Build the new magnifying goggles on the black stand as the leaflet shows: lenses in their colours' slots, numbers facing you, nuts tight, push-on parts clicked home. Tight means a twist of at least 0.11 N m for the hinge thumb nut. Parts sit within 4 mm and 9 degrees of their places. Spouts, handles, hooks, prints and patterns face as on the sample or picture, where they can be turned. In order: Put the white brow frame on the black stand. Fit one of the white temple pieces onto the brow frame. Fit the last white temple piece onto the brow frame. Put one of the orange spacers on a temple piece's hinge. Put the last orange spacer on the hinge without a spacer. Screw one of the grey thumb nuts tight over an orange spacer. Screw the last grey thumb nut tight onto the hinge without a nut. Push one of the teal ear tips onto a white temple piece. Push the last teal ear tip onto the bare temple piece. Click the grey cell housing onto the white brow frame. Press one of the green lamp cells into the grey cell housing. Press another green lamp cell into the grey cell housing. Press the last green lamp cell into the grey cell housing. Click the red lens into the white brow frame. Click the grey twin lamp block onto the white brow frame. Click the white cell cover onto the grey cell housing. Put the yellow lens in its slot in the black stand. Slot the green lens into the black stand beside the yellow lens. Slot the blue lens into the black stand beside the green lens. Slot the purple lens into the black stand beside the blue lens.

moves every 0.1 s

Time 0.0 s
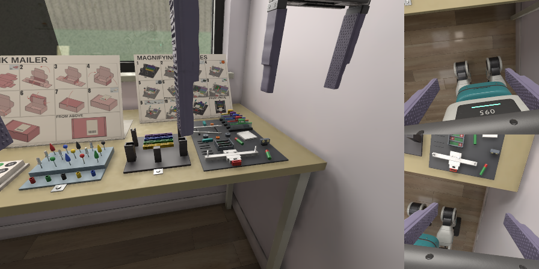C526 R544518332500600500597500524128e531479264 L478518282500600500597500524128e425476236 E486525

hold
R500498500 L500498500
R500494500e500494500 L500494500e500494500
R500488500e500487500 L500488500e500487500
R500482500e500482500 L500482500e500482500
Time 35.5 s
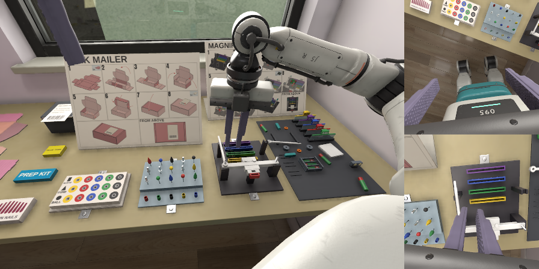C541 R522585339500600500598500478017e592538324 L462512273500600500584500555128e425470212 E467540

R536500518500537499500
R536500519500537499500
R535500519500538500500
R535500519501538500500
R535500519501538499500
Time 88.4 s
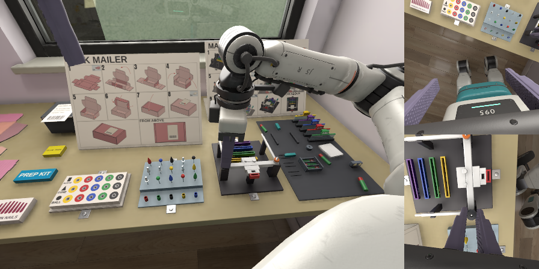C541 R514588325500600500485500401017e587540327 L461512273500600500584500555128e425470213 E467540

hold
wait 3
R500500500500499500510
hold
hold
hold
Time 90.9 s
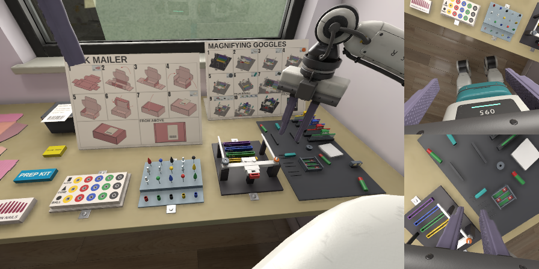C541 R561582344499600500576501435030e618537299 L461512273500600500584500555128e425470213 E467540

R547501519501472499500
R546507519501472499500e509501486
R542515517500474499500
R529527513500482499500
R516536507501490499500
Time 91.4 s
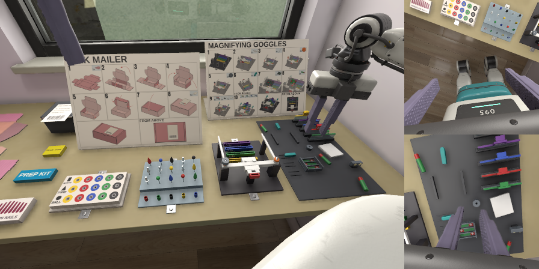C541 R586589355500600499598500480030e622537291 L461512273500600500584500555128e425470213 E467540

R506531503
R502521501
R500510500
hold
R499500500
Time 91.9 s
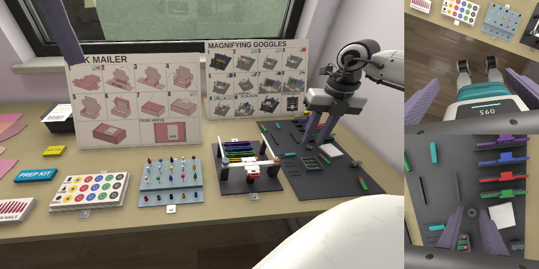C541 R588599355500600500599500483030e623536289 L461512273500600500584500555128e425470213 E467540

hold
hold
hold
R501506498
R501512497499499501500
R501513497
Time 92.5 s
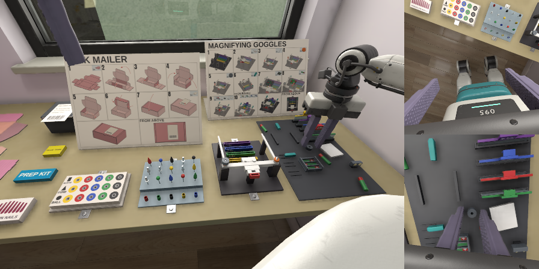C541 R588602355500600500599500484030e623536289 L462512273500600500584500555128e425470213 E467540

R501511499500500500500
R500506500
hold
R500500500
R500500500500500500469
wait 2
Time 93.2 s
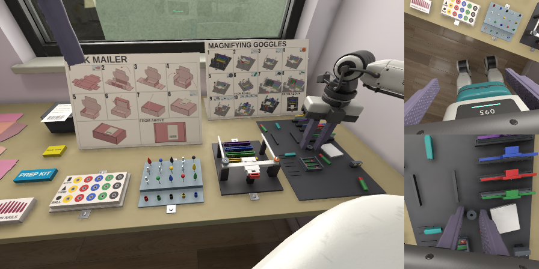C541 R588605354500600500599500484020e623536288 L462512273500600500584500555128e425470213 E467540

hold
hold
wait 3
R500492500
R500483500
R500473500
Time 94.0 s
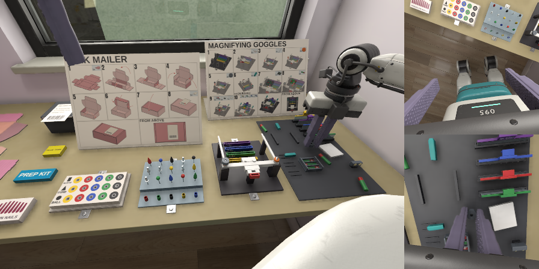C541 R588600354500600500599500484017e623536288 L461512273500600500584500555128e425470213 E467540

R499465499
R492460494500495500500e498504506
R483461488500489500500
R472473481499481500500
R464487476499475500500
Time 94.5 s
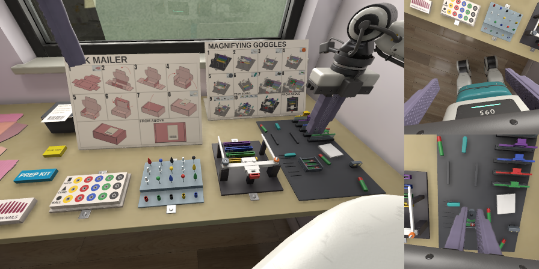C541 R579582348500600500600500506017e622537291 L462512273500600500584500555128e425470213 E467540

R460495473499473500500
R458499471499473500500
R458500471499473500500
R459501472499473501500
R463501475499475501500
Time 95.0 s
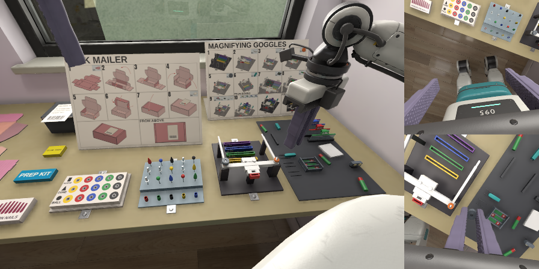C541 R556581333501600500584499554017e619537297 L461512273500600500584500555128e425470213 E467540

R469503479499479501500
R480508487499487501500
R491511494500494501500
R497508498
hold
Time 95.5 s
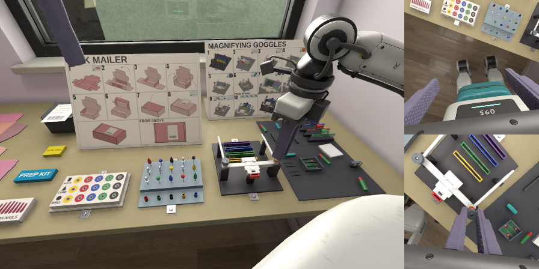C541 R549585328500600500574500568017e616538301 L462512273500600500584500555128e425470213 E467540

hold
hold
R499501500
R499503501500500499500
R499504501
R499504500
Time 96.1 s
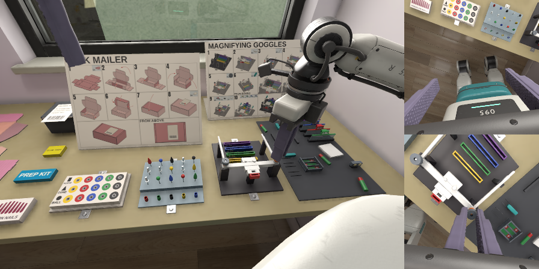C541 R549586328501600500574500568017e616538302 L462512273500600500584500555128e425470213 E467540

R500503500
R500503500
R500504500
R500504500
hold
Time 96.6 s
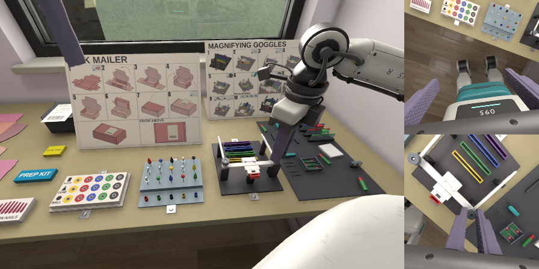C541 R548588328500600500574500567017e616538301 L461512273500600500584500555128e425470213 E467540

R500501500
hold
hold
R500501500500523500500
R500501500500547499500
R500501500500555499500
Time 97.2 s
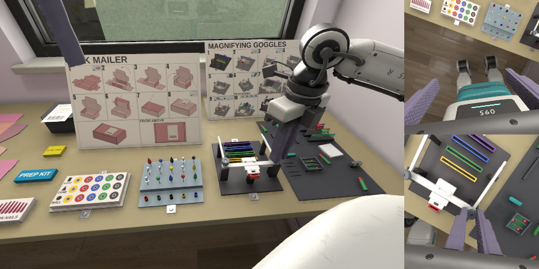C541 R548588328500600500592500539017e616538301 L462512273500600500584500555128e425470213 E467540

R500501500500556500500
R500501500500556499500
R500501500500555499500
R500501500500555499500
R500501500500556499500
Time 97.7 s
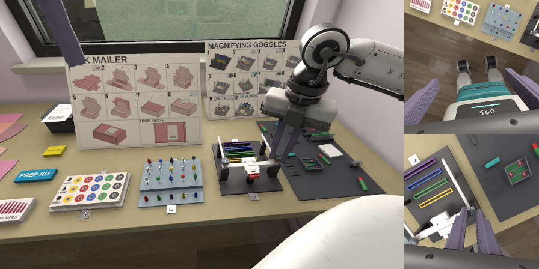C541 R548588328500600500585500448017e616538301 L461512273500600500584500555128e425470213 E467540

R500501500500556499500
R500501500500556499500
R500501500500555499500
R500501500500555499500
R500501500500556499500
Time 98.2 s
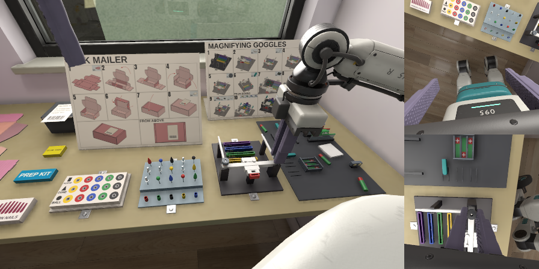C541 R548588328500600500487500401017e616538301 L462512273500600500584500555128e425470213 E467540

R500501500500556499500
R500501500500556500500
R500501500500556499500
R500500500500555499500
R500501500500555500500
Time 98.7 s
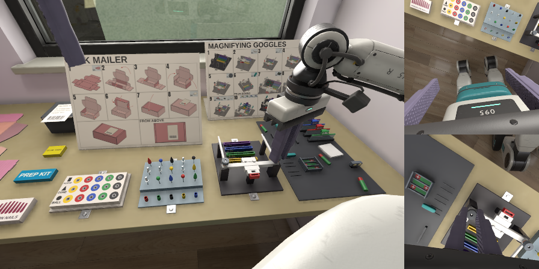C541 R548588328500600500407500463017e616537301 L462512273500600500584500555128e425470213 E467540

R500501500500556499500
R500500500500556499500
R500501500500556499500
R500501500500556499500
R500501500500555499500
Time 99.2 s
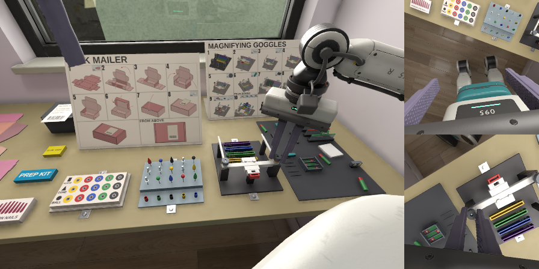C541 R548588328500600500422500562017e616537301 L461512273500600500584500555128e425470213 E467540

R500501500500555499500
R500501500500556499500
R500501500500552499511
R500501500500532499500
R500501500499511499500
